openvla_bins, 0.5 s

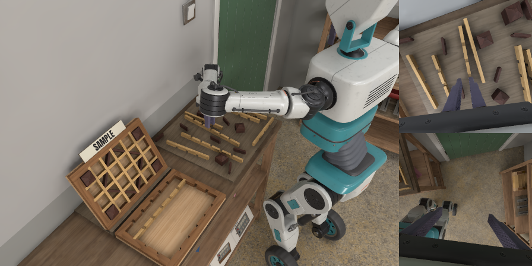R 634 -433 1568, 0 73 68, 78 -43 46, 128. L 45 -43 1509, 0 74 68, 67 -50 55, 20. Base. Camera 1070, 0 -73 -68

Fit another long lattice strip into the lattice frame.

128 128 128 128 128 128 255 131 126 139 128 122 122 40 128 128 128
